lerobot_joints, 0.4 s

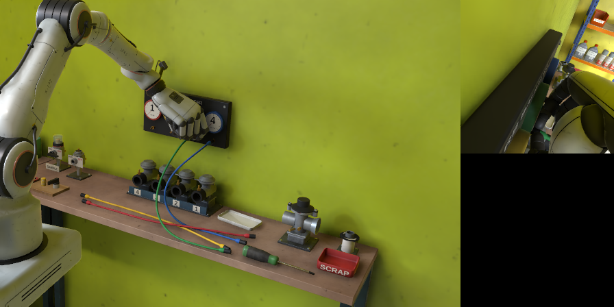R joints 0 37 79 -67 71 109, 775 -147 217, 34 -5 -94, -16 -99 0, 0, tips 22 52 155, 26 80 157, 9 64 89, -14 61 80, -31 59 73. Torso joints 576. Base. Camera -766 -673 724, 92 23 -32, 27 -96 7
{"j1.pos": -0.1, "j2.pos": 37.0, "j3.pos": 79.4, "j4.pos": -66.6, "j5.pos": 71.3, "j6.pos": 109.1, "grip.pos": 0, "thumb_x.pos": 22.4, "thumb_y.pos": 52.2, "thumb_z.pos": 154.6, "index_x.pos": 25.8, "index_y.pos": 80.2, "index_z.pos": 157.3, "middle_x.pos": 9.4, "middle_y.pos": 64.4, "middle_z.pos": 88.8, "ring_x.pos": -14.3, "ring_y.pos": 60.8, "ring_z.pos": 79.7, "little_x.pos": -31.0, "little_y.pos": 59.3, "little_z.pos": 72.6, "t1.pos": 576.1, "forward.pos": 0.0, "left.pos": 0.0, "turn_left.pos": 0.0}

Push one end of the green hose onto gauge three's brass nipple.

{"j1.pos": -0.1, "j2.pos": 37.2, "j3.pos": 79.4, "j4.pos": -66.6, "j5.pos": 71.2, "j6.pos": 109.2, "grip.pos": 9, "thumb_x.pos": 23.4, "thumb_y.pos": 42.5, "thumb_z.pos": 154.5, "index_x.pos": 24.8, "index_y.pos": 92.1, "index_z.pos": 156.2, "middle_x.pos": 9.4, "middle_y.pos": 61.3, "middle_z.pos": 98.8, "ring_x.pos": -14.3, "ring_y.pos": 57.8, "ring_z.pos": 88.7, "little_x.pos": -30.0, "little_y.pos": 56.3, "little_z.pos": 77.6, "t1.pos": 576.0, "forward.pos": 0.0, "left.pos": 0.0, "turn_left.pos": 0.0}
